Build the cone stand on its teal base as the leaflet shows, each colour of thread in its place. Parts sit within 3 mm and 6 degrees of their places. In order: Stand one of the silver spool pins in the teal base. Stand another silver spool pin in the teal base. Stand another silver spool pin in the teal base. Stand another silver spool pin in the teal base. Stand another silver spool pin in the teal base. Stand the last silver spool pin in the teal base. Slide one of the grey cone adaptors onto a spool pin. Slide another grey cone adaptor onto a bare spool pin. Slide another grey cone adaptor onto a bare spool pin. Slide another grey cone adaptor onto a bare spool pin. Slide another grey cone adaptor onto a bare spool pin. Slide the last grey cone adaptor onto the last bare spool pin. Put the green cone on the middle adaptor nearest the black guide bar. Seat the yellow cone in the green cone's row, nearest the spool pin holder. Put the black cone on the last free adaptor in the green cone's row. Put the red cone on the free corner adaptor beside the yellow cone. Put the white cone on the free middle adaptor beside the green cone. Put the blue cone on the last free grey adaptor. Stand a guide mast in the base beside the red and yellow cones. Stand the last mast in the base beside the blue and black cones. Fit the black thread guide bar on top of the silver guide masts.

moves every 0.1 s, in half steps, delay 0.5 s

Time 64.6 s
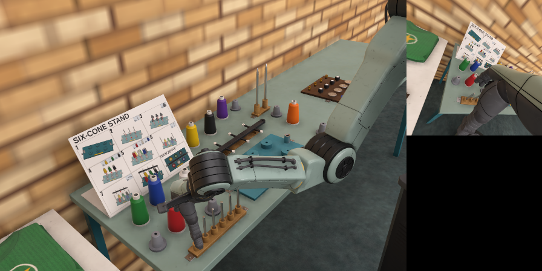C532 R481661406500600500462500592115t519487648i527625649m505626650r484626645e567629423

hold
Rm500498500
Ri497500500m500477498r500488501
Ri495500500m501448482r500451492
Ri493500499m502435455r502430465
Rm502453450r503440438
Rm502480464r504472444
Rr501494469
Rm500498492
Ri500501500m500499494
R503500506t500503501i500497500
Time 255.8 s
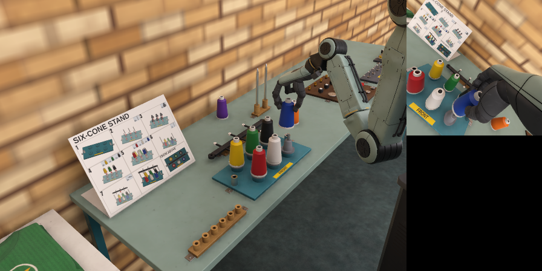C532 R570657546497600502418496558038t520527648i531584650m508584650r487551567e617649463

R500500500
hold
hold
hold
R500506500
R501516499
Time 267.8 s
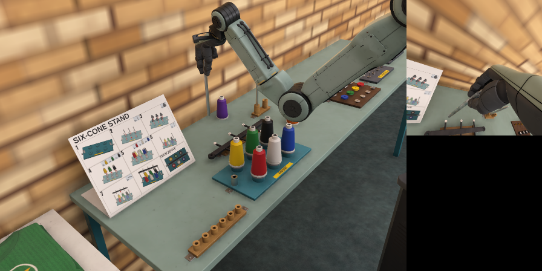C532 R495621555496599510462490592000t519547648i531567650m507563649r487551567e564626492

R540536408
R542548415499498499500
R541558422
R535568436497498497500
R527576453
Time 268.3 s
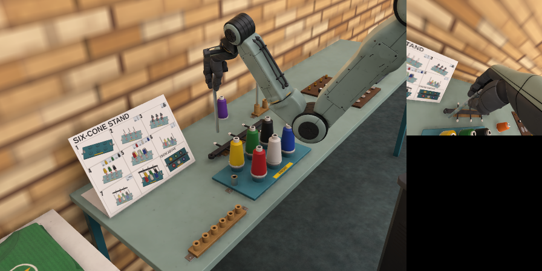C532 R503625527496600509461490591000t519547648i531568650m508563649r487551567e571635476

R515572473499498499500
R508560489
R504542496
R501526499
R501512499
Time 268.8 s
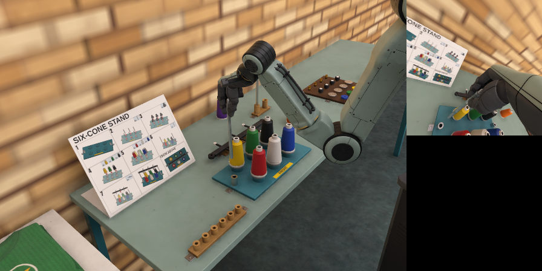C532 R513640506496600509459491591000t520547648i531568650m508563649r487551567e589645462

hold
R500500500
hold
hold
hold
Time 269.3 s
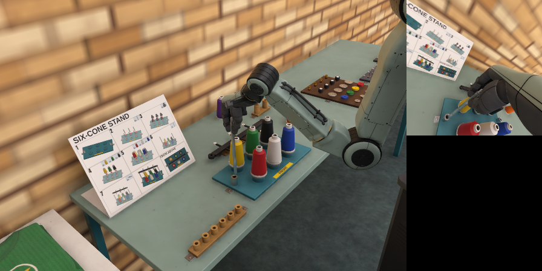C532 R515653503497600508459491591000t520547648i531568650m508563649r487551567e602648458

R496498499
R490498499m500501501
hold
R497500500
hold
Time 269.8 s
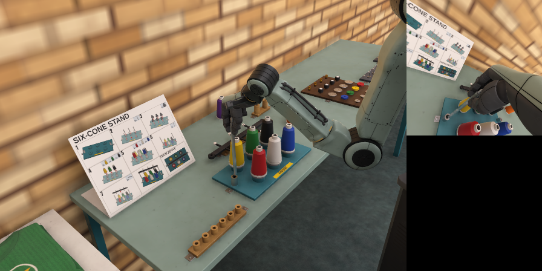C532 R515653503497600508459491591000t520547648i531568650m508563649r487551567e602648458

hold
Rt503505499i499494498
hold
Ri499493497
Rr500500501
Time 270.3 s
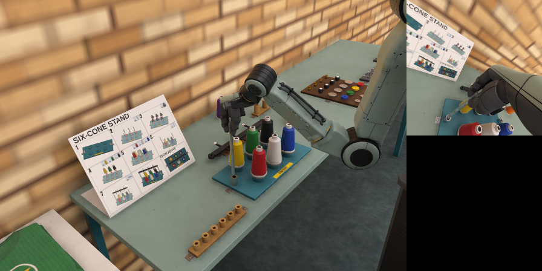C532 R514653503497600508459491591000t520547648i531568650m508563649r487551567e601648459

hold
hold
R507500501
R511500503
hold
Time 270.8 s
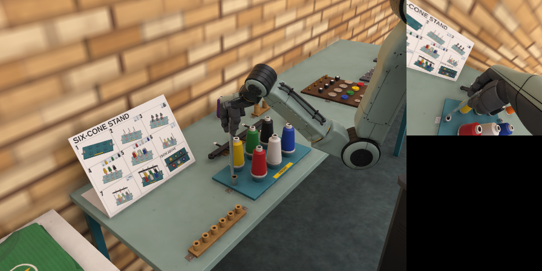C532 R514653503497600508459491591000t520547649i531568650m508563650r487551567e601648459

hold
hold
Rt503507498i498493498
Rt503509497i498492498m500499500r500500499
hold
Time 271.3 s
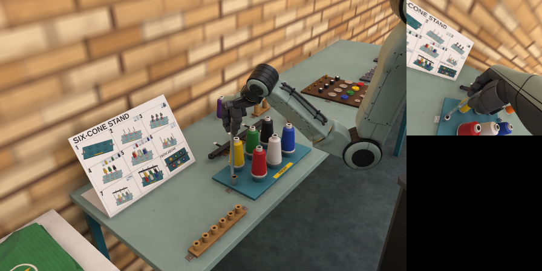C532 R515653503497600508459491591000t520547649i531567650m508563650r487551568e602648458

hold
R506500500
R508500497
R508498497
R508500497
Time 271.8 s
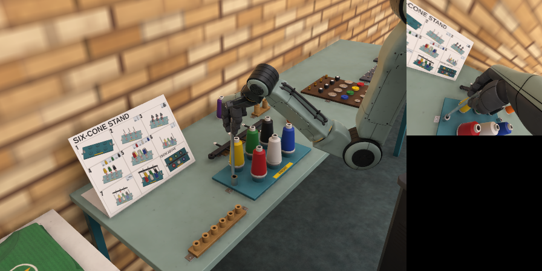C532 R515653503497600508459491591000t520547648i531568650m508563650r487551568e602648458

R507500499
hold
hold
hold
Ri497491496
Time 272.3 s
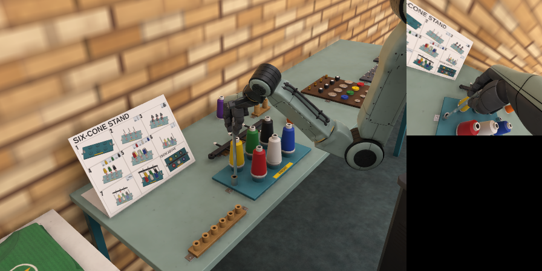C532 R517653503496600508459491591000t520547648i531568650m508563650r487551567e603649458

R500500500
hold
Ri498492497m500501500
hold
hold
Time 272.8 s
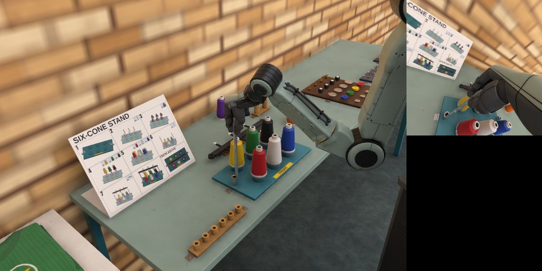C532 R517653503497600508459491591000t520547648i531567650m508563650r487551567e604649458

R494500503
R489500506
hold
hold
R500498500
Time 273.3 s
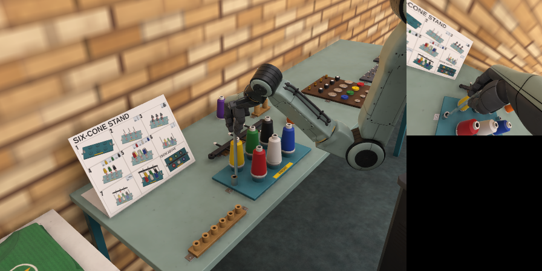C532 R517653503497600508459491591000t520547648i530568650m508563649r487551567e604649458

hold
hold
hold
hold
R500500500
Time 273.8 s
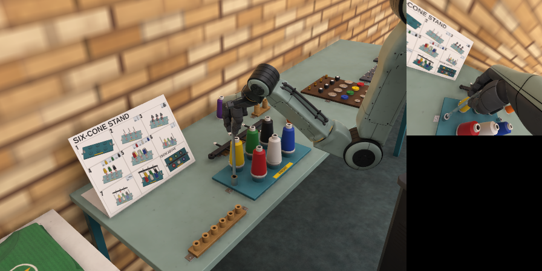C532 R516653504497600508459491591000t520547648i530568650m508563649r487551567e603648458

R500502500
R500504500
R500506500
R500508500
R500508500
R500508500
R501508499
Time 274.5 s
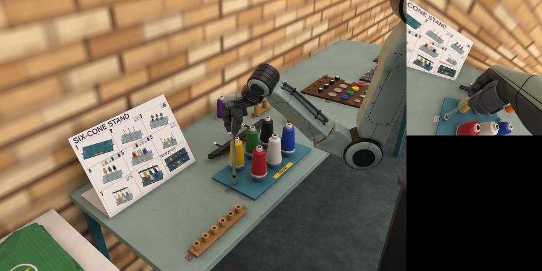C532 R516653504497600508459491591000t520547648i530568650m508563649r487551567e603648458

R501510499
R500510500
R500510500
R499510499
R499510499t502508497
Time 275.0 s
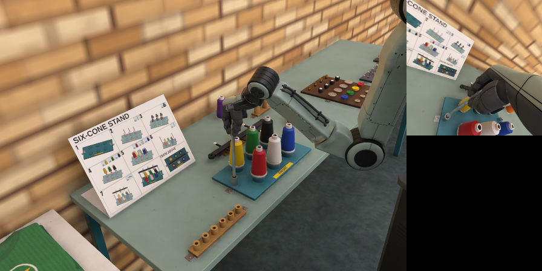C532 R515655504497600508459491591000t520547648i530568650m508563649r487551567e604649458

R500510500
R500512500
R500512500
R501510499
R501510499
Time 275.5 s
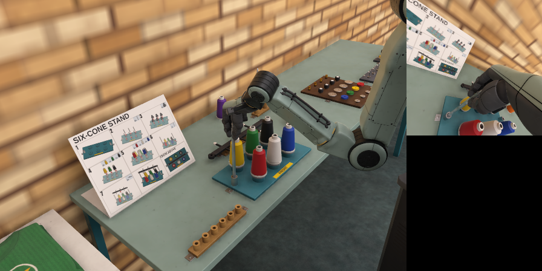C532 R516658503497600508459491591000t520547648i530568650m508563649r487551567e606649458

R499510499
R499510499
R500510500
hold
R500502500
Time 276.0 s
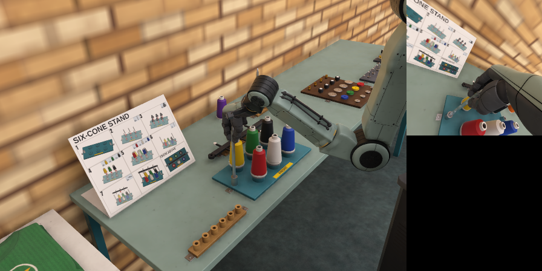C532 R515661503497600508459491591000t520547648i530568650m508563649r487551567e607649457

R500500500
hold
Rt502506498i499493498
Rt501502499i500497499
R500498500t500499500i500501500
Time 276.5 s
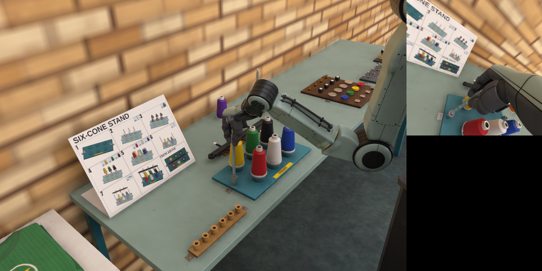C532 R515664503497600508459491591000t520547648i530568650m508563649r487551567e609649457

R500496500m500501500
R500494500i499501500m500502500
R500490500t500499500i499501500
R500482500t500497500i500502500m500504500
R500466500t500493500i500506499m500510500r500499503
R500448500t500490500i500509499m500514500r500499506
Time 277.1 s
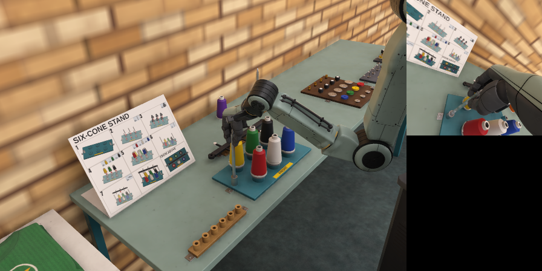C532 R515664503497600508459491591001t520546648i531569650m508563649r487551567e609649457

R501428507t500490501i500509500m500512501r500499506
R504418516i500504501r500499507
R514438548t500497500i500501500r500499506
R523466585r500499505
R527486603r500499503
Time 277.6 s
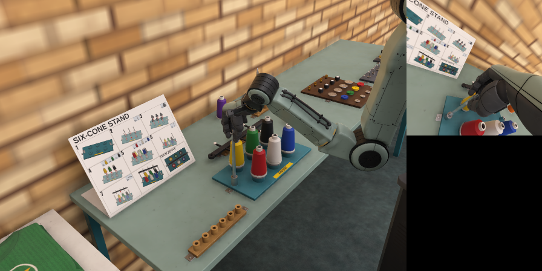C532 R515658503496600508459491591012t519541648i531574650m508570649r487551569e606649458

R530496606
R530502606
R529504604
R527502603
R529502604
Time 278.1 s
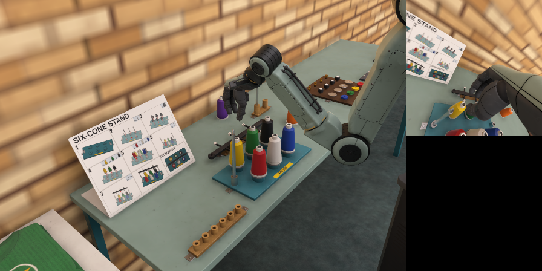C532 R520642519497600508458492591027t519533648i530580650m508580650r487549579e596647465

R529502607
R529502607501500501500
R529502604
R527502603
R527502606503500500500
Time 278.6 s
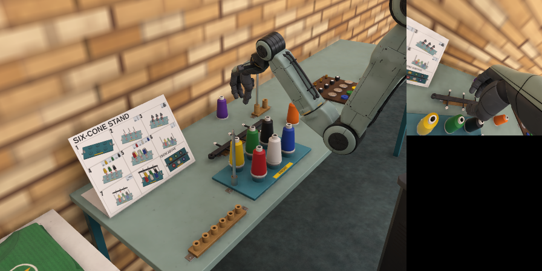C532 R527643545497600507458492591027t519533648i530580650m508580650r487548579e595645473

R527502606
R529504604
R529504604
R527502606
R527502606
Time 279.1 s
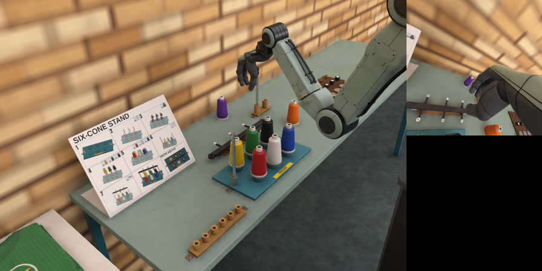C532 R536643577496600507458492590027t519533648i531580650m508580650r487548579e594640491

R527502606
R526502604
R526502599
R523502593
R520502579
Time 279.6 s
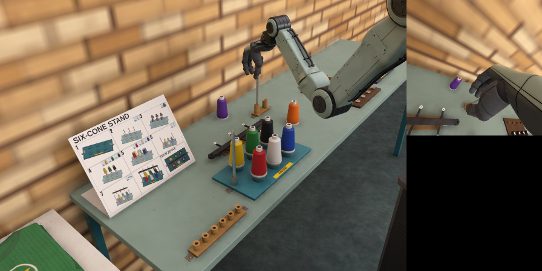C532 R543643604497600507458492590027t519533648i530580650m508580650r487548579e594633505

R516502564
R509502542
R503502525
R500502511
R499502504
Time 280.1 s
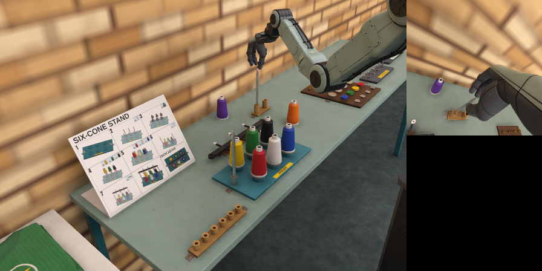C532 R551644631497600507458492590028t519533648i531580650m508580650r487548579e595620523

R499500501
hold
hold
hold
R500516500
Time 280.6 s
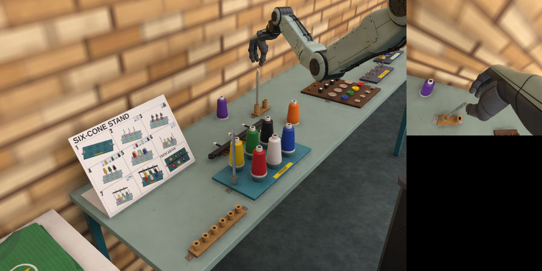C532 R553644640496600508458491590028t519533648i531580650m508580650r487548579e596613531

R500534500
R500552500
R500560500
R499560499
R500554500
R500540500
R501524499
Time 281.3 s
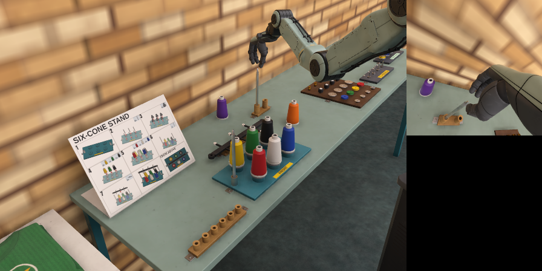C532 R553648640496600508458491590028t519533648i531580650m508580650r487548579e596613530

R500510500
R500504500
hold
hold
Rt500503500i500498500m500496500
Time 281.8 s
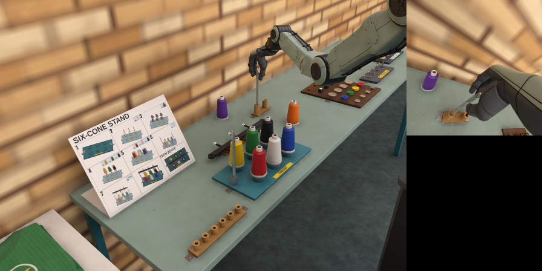C532 R553662640496600508458491590028t519533648i531580650m508580650r487548579e597616528

Rt500504500i500496500m500495500
Rm500495499
Rt500504500i500496500m500495499
Ri500496500m500495500
Rt500503500i500496500
Rt500503500i500496500m500496500
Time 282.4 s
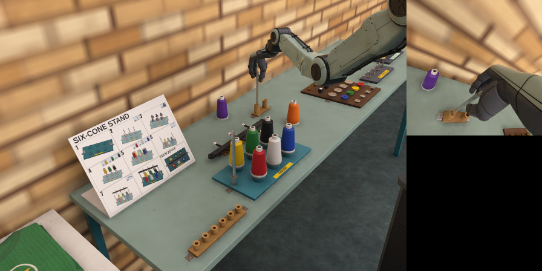C532 R553664640496600508458491590027t519533648i530579650m508579650r487548579e597616528

Rt500504500i500496500m500495500
Ri500496500m500495500
Rt500504500i500496500m500495500
Rt500504500i500495500m500495500
Rt500501500i500495500
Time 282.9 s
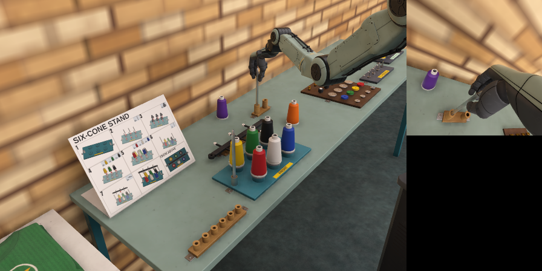C532 R553664640496600508458491590014t520539648i531573650m508571650r487548579e597616528

Rt500501499i500499499m500499499
Rt500506498i499499499m500499498r500500499
Rt501510497i499498499m500498498r500500496
Rt501510497i499496499m500496498
R500494500i499495498r500500496
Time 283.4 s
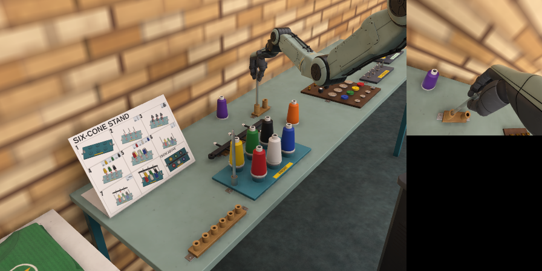C532 R553664640496600508458491590003t520543649i531567650m508564650r487548579e597616528

R500486500t500508498r500500497
R500470500i499495498r500500497
R500456500r500501497
R501440493
R506430483r500501497
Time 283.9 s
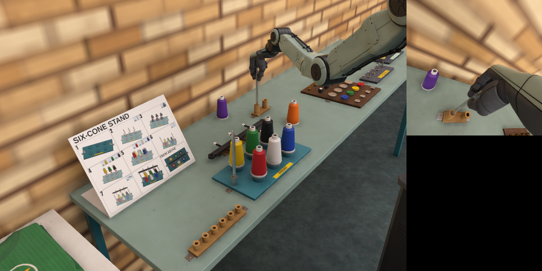C532 R553664640496600508458491590001t520545648i531567650m508564649r487548576e597616528

R513438465
R519464440r500501497
R525484421
R529496408
R532500402r500501499
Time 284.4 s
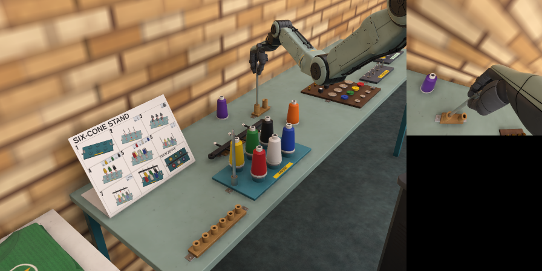C532 R553654640496600509458491590000t520545648i531567650m508563649r487549572e597615528

R532502399
R532504399
R532504399
R532502399
R533502401
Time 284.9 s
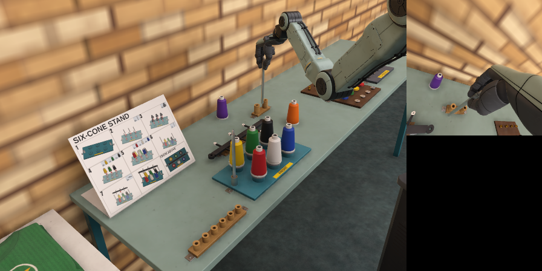C532 R559645623496599509458490590000t520545648i531567650m508563649r487550568e600627517

R532504402
R531506406
R526512416
R521522436
R514530457
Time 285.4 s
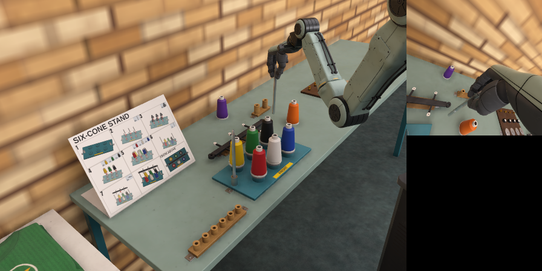C532 R568645595496599509458490590000t520545648i531567650m508563649r487551568e607640497

R507528479
R503522494
hold
R500504500
hold
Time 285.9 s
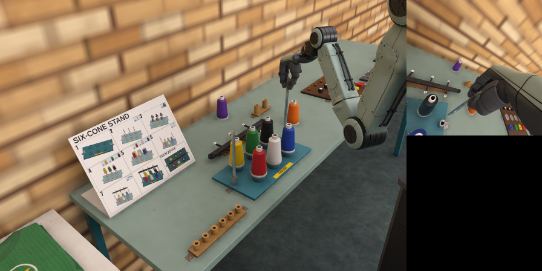C532 R575648572496599509458490590000t520545648i531567650m508563649r487551568e613647477

hold
R500500500
Rm500498499
hold
hold
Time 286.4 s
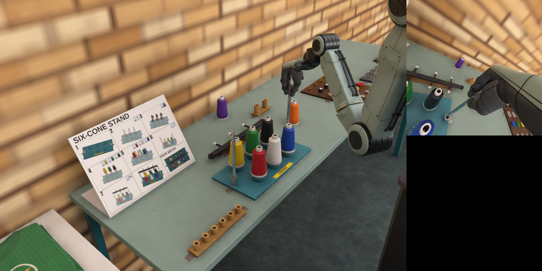C532 R576652569496600508458491590000t520545648i531567650m508563649r487551568e614648472

hold
R503502497
R506504494
R506504494
R503506497
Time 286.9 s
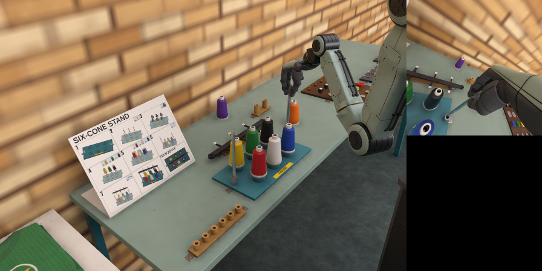C532 R576653569496600508458491590000t520545648i531567650m508563649r487551568e614648472

R500508500
R500508500
R499508499
R499510499
R500510500
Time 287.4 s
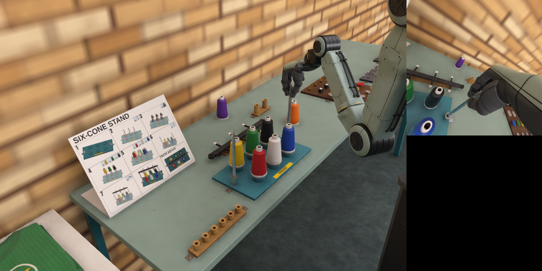C532 R577653568496600508458491590000t520545648i531567650m508563649r487551568e615649471

R501510501
R500510500
R499510501
R499510501t500509497i499494498m500498500
R499510501
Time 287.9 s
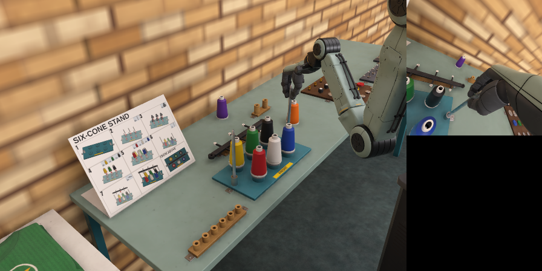C532 R577656568496600508458491590000t520545648i531567650m508563649r487551568e615649469

R500512500
R500512500
R500510500
R499510501
R499512501
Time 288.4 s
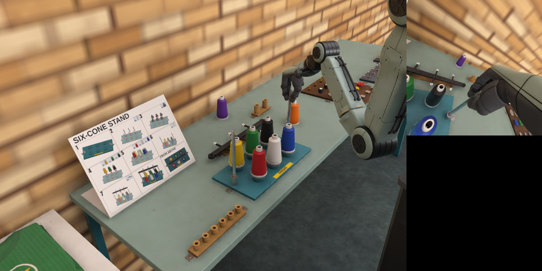C532 R577659569496600508458491590000t520545648i531567650m508563649r487551568e615649468

R500510500
R500508500
hold
hold
hold
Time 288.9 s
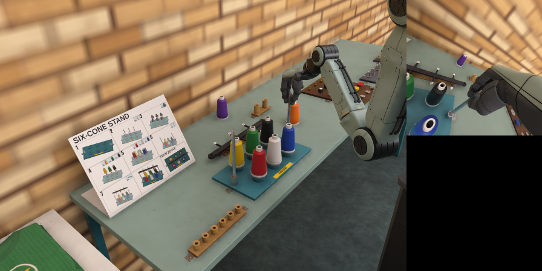C532 R576662569496600508458491590000t520546648i531567650m508563650r487551568e616649466

Rt500505499i499496499
R500498500t500501500i500499500m500499500
R500496500t500499500i500501500m500501500
R500494500
R500490500t500499500i500501500m500502500
R500484500t500499500i500501500m500502500
R500468500t500496500i500504500m500505500
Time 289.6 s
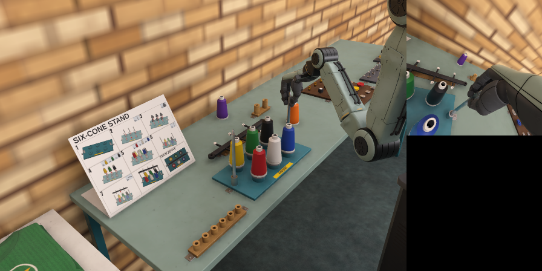C532 R576664569496600508458491590000t520545648i531567650m508563650r487551568e616649466

R500450500t500491500i499508500m500511500r500498505
R497432500500498500500t500489500i499510500m500514500r500499506
R487428499500496500500t500488500i499511500m500514500r500499506
R456468496497492500500t500488500i500511500m500512500r500499507
R426518495496486499500t500490500i500509500m500510500r500499506
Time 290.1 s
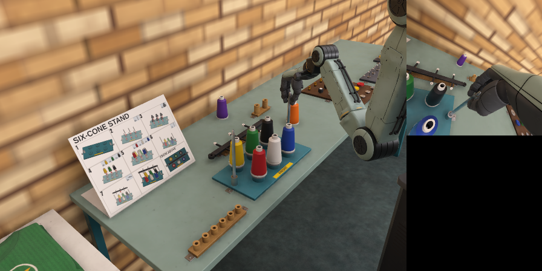C532 R576661569496600508458491590005t520543648i532569650m508565650r487551568e616649467

R414550499497484497500m500506500
R415562506499484499500t500498500
R419568513499484501500
R424568520499484501500
R425568527500484500500r500499501
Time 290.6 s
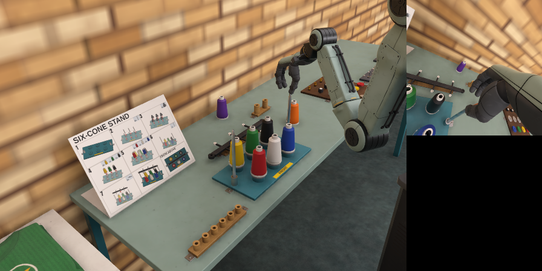C532 R570648568496600507454491588038t520527648i531585650m508584650r487549576e612647476

R427570532500484500500
R432574537499482501500
R441576540499484501500
R454578536500486500500
R466578528500486500500
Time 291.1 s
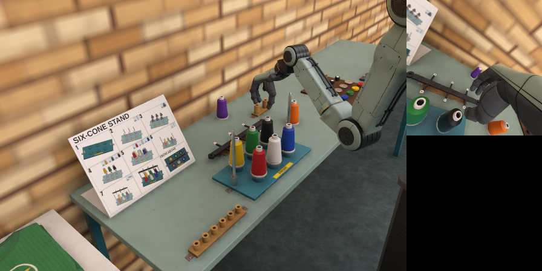C532 R548665572497600505441495581045t520524648i531588650m508589650r487549579e607647478

R477568520500488500500
R487556513501492501500
R494540506
R499524501
R500512500
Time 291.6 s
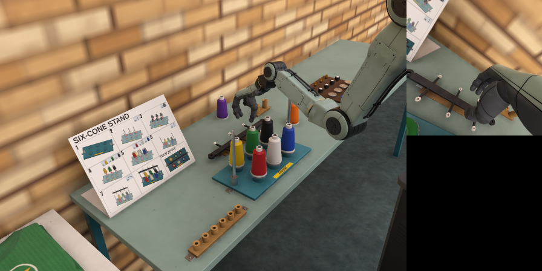C532 R532686581498600502429497571045t520524648i531588650m508589650r487548580e600643487

hold
R501502501
hold
hold
hold
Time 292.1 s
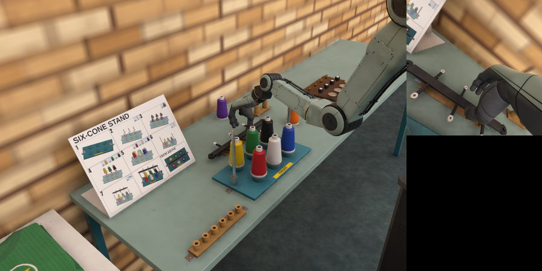C532 R529697584498600502426497567045t520524648i531588650m508589650r487548580e598641491

R501512501t500503500i500496500m500496500
R503526500t500504500i500495500m500495500
R503534500t500501500i500499500m500499500
R501534501500502500500t500505499i500497499m500498499r500501498
R500528500t500500501i500499500m500499500r500501500
R500518500t500499500i500499500m500499500
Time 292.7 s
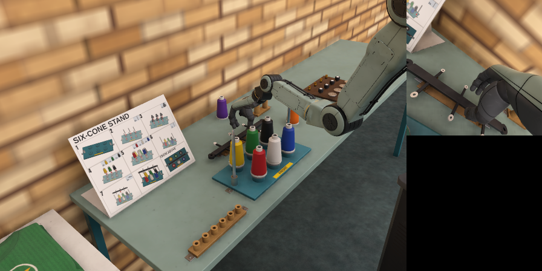C532 R529698584498600502426497567045t520524648i531588650m508589650r487548580e599641491

R500508500t500502500i500498500m500498500r500500499
Rt500501500i500501500m500499500r500499500
Ri500501500
R500500500i500501500m500501500r500500501
Rt500501500i500498500m500499500
